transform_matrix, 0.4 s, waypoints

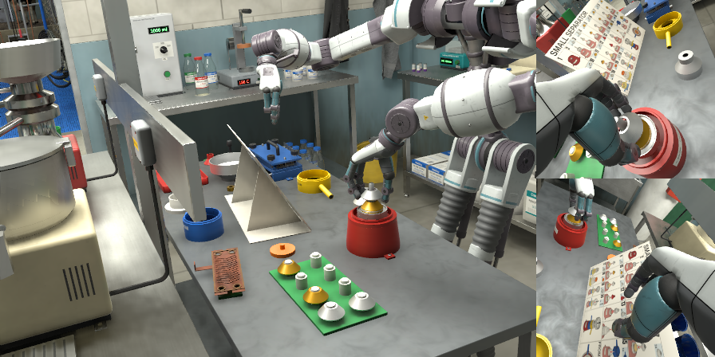R 571 -279 302, 0 0 -100, 50 86 0, 26, tips 22 26 153, 22 90 155, 9 54 92. L 505 181 159, 1 1 -100, -42 91 1, 55, tips 22 -20 154, 34 -96 155, 9 -95 155. Base. Camera 1266 1349 716, -35 -88 -34, -91 40 -9
right matrix: -0.865 0.502 0.002 0.571 0.502 0.865 -0.004 -0.279 -0.003 -0.003 -1.000 0.302; gripper: 0.026; thumb: 0.022 0.026 0.153; index: 0.022 0.090 0.155; middle: 0.009 0.054 0.092
left matrix: -0.906 -0.423 0.012 0.505 -0.423 0.906 0.012 0.181 -0.016 0.005 -1.000 0.159; gripper: 0.055; thumb: 0.022 -0.020 0.154; index: 0.034 -0.096 0.155; middle: 0.009 -0.095 0.155
base: 0.000 0.000 0.000

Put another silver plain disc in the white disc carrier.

right matrix: -0.865 0.502 0.001 0.571 0.502 0.865 -0.004 -0.279 -0.003 -0.003 -1.000 0.302; gripper: 0.027; thumb: 0.022 0.025 0.153; middle: 0.009 0.054 0.093
left matrix: -0.906 -0.424 0.015 0.506 -0.423 0.906 0.028 0.180 -0.025 0.019 -0.999 0.146; gripper: 0.040; thumb: 0.021 -0.024 0.153; index: 0.034 -0.094 0.155; middle: 0.009 -0.094 0.155
